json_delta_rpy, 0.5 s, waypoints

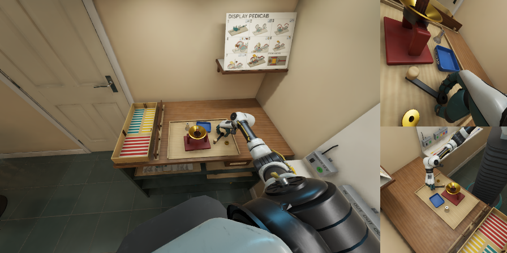R 483 -477 845, 0 0 -100, 91 42 0, 33, tips 15 23 124, 24 70 125, 7 71 125, -10 41 61, -21 39 56. Camera 63 -38 1551, 61 -27 -74, -41 -91 0

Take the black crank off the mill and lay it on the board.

{"arm": {"position": {"x": 0.3, "y": 2.5, "z": 21.1}, "thumb": {"thumb_x": 0.1, "thumb_y": -0.3, "thumb_z": 0.0}, "index": {"index_x": 0.1, "index_y": 0.5, "index_z": 0.9}, "middle": {"middle_x": -0.2, "middle_y": -0.1, "middle_z": 0.1}, "ring": {"ring_x": 0.1, "ring_y": -0.1, "ring_z": 4.8}, "little": {"little_x": 0.0, "little_y": 0.1, "little_z": 2.5}}}
